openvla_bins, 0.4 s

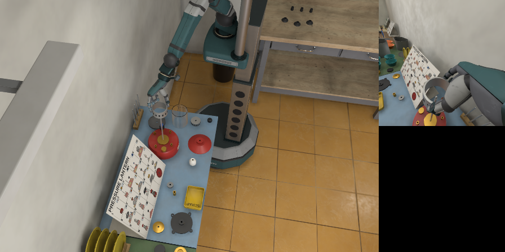R -148 -92 1792, 18 88 43, -93 30 -21, 47, tips 16 5 125, 15 88 125, 7 45 62. Base. Camera 1763, 0 -58 -81

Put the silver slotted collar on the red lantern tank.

128 139 143 128 128 128 84 128 128 128 128 128 128 128 128 128 128 128 128
